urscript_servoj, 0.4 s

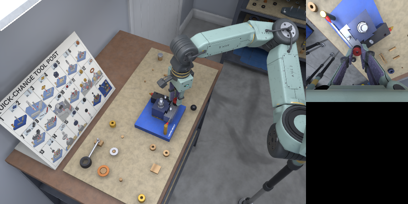R joints 68 111 -74 117 -64 94 -3, 626 -28 114, 0 0 -100, 83 -55 0, 21. Torso joints 583. Base. Camera 421 551 906, 28 -53 -80, -87 -48 1
servoj([1.1785, 1.9365, -1.2945, 2.0352, -1.1213, 1.6385, -0.0592])
rq_move(210)
set_torso([0.583])
set_base([0.000, 0.000, 0.0000])

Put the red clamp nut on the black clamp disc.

servoj([1.1727, 1.9323, -1.2986, 2.0336, -1.1261, 1.6395, 0.8778])
rq_move(225)
set_torso([0.584])
set_base([0.000, 0.000, -0.0002])
